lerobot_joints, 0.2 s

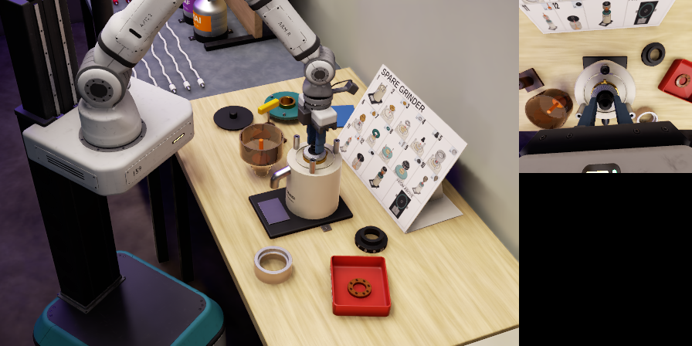R joints -32 32 111 0 37 -28, 486 262 207, 1 0 -100, 86 -50 0, 30. Torso joints 574. Base. Camera 1201 -1017 1343, -43 63 -64, 82 57 0
{"j1.pos": -31.6, "j2.pos": 32.1, "j3.pos": 110.7, "j4.pos": -0.1, "j5.pos": 36.7, "j6.pos": -28.1, "grip.pos": 28, "t1.pos": 573.9, "forward.pos": 0.0, "left.pos": 0.0, "turn_left.pos": 0.0}

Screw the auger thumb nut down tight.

{"j1.pos": -31.5, "j2.pos": 32.1, "j3.pos": 110.8, "j4.pos": 0.3, "j5.pos": 36.7, "j6.pos": -56.4, "grip.pos": 28, "t1.pos": 573.9, "forward.pos": 0.0, "left.pos": 0.0, "turn_left.pos": 0.0}
